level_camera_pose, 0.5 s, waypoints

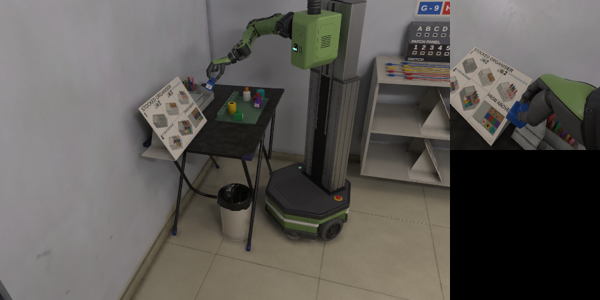R -106 682 1836, -40 90 -19, -92 -40 4, 14, tips 15 33 124, 24 61 125, 7 62 126, -10 43 56. Base. Camera 1628, -3 53 85, 100 6 0
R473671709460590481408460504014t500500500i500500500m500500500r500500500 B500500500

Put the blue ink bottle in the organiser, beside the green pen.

R468666726450587495428463559000t502520493i498489496m499488495
